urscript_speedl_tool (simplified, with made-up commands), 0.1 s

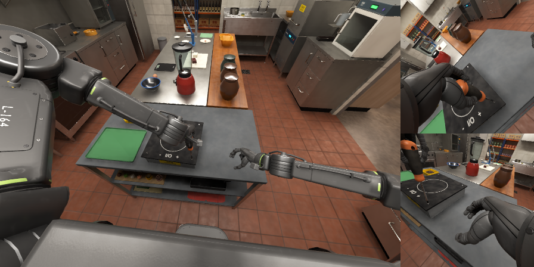R 153 549 274, -52 85 -5, -11 -1 99, 44, tips 13 11 105, 20 68 105, 6 68 105, -8 34 55, -18 33 50. L -44 469 330, 0 100 -1, -24 -1 -97, 25, tips 13 -19 104, 19 -56 105, 5 -57 105, -9 -36 47, -18 -35 43. Base. Head 6 51. Camera 722, 0 78 62, 100 0 0

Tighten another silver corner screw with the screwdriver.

right: speedl(in_tool([0.004, 0.000, 0.001, 0.00, 0.00, 0.00]), a=5)
right: rq_move(115)
right: set_thumb([0.000, 0.000, 0.000])
right: set_index([0.000, 0.000, 0.000])
right: set_middle([0.000, 0.000, 0.000])
right: set_ring([0.000, 0.000, 0.000])
right: set_little([0.000, 0.000, 0.000])
left: speedl(in_tool([-0.004, 0.003, 0.005, -0.03, -0.01, 1.65]), a=5)
left: rq_move(223)
left: set_thumb([0.000, 0.000, 0.000])
left: set_index([0.000, 0.000, 0.000])
left: set_middle([0.000, 0.000, 0.000])
left: set_ring([0.000, 0.000, 0.000])
left: set_little([0.000, 0.000, 0.000])
set_base([0.000, 0.000, 0.00])
set_head([0.00, 0.00])
